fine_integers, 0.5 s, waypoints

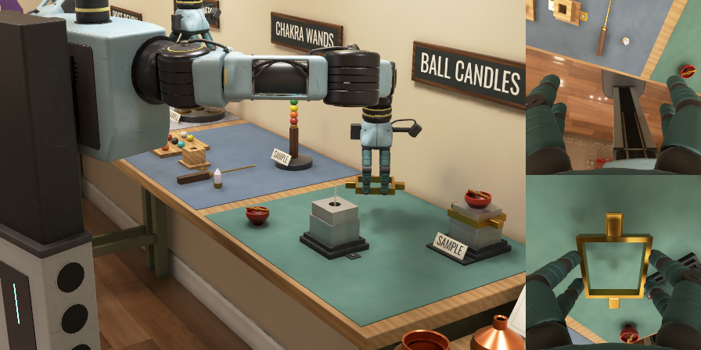R 502 -328 92, 2 0 -100, -80 -60 -1, 70, tips 18 -42 131, 19 44 131, -19 44 131, -19 -42 131. L 385 109 295, 0 0 -100, 0 -100 0, 112, tips 19 66 131, 19 -66 131, -19 -66 131, -19 66 131. Camera -776 -1222 643, 68 65 -33, 69 -73 -1
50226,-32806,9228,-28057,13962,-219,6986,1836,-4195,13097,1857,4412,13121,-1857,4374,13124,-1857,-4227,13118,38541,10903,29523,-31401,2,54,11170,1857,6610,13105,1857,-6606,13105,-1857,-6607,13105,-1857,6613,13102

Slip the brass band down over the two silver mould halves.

37824,-34123,17179,-21242,23063,43,5476,1836,-3044,13049,1857,2663,13046,-1857,2522,13025,-1857,-2524,13019,38534,10906,29529,-31393,2,36,11170,1857,6610,13105,1857,-6606,13105,-1857,-6607,13105,-1857,6613,13102
